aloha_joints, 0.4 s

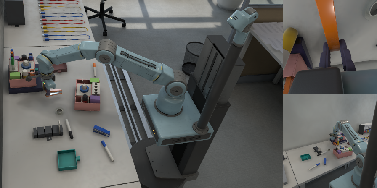R joints 16 64 -10 56 -1 74 114, 709 -202 68, 4 16 -99, -27 95 14, 19. Torso joints 476. Base. Camera 774 1123 1313, -32 -67 -67, -95 28 16
[0.278, 1.116, -0.167, 0.975, -0.009, 1.296, 1.990, 0.26, 0.476, 0.000, 0.000, 0.000]

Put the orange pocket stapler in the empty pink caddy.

[0.585, 1.037, 0.154, 1.073, 0.022, 1.495, 1.431, 0.00, 0.477, 0.000, 0.000, 0.000]
